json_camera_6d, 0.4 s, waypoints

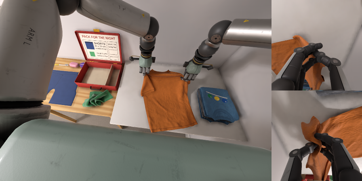R 335 -92 639, 2 44 90, -14 89 -43, 3, tips 0 -6 142, 23 3 143, 0 15 147, -23 6 144. L 61 -131 653, 3 44 90, 14 -89 43, 0, tips 0 -2 141, 23 6 141, 0 -15 150, -23 6 142. Base. Camera 653, 0 -51 -86
{"right": {"position": [0.335, -0.092, 0.639], "rotation": [0.990, 0.118, -0.081, -0.142, 0.890, -0.434], "gripper": 0.003, "thumb": [0.000, -0.006, 0.142], "index": [0.023, 0.003, 0.143], "middle": [0.000, 0.015, 0.147], "ring": [-0.023, 0.006, 0.144]}, "left": {"position": [0.061, -0.131, 0.653], "rotation": [-0.989, -0.117, 0.087, 0.143, -0.891, 0.430], "gripper": 0.000, "thumb": [0.000, -0.002, 0.141], "index": [0.023, 0.006, 0.141], "middle": [0.000, -0.015, 0.150], "ring": [-0.023, 0.006, 0.142]}, "base": [0.000, 0.000, 0.000]}

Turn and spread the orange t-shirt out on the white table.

{"right": {"position": [0.335, -0.091, 0.638], "rotation": [0.990, 0.115, -0.080, -0.138, 0.895, -0.424], "gripper": 0.000, "thumb": [0.000, 0.008, 0.134], "index": [0.023, -0.001, 0.142], "middle": [0.000, 0.000, 0.141], "ring": [-0.023, 0.001, 0.142]}, "left": {"position": [0.061, -0.130, 0.652], "rotation": [-0.989, -0.117, 0.087, 0.143, -0.892, 0.429], "gripper": 0.000, "thumb": [0.000, -0.014, 0.133], "index": [0.023, 0.006, 0.141], "middle": [0.000, 0.008, 0.140], "ring": [-0.023, 0.006, 0.142]}, "base": [0.038, 0.000, 0.000]}
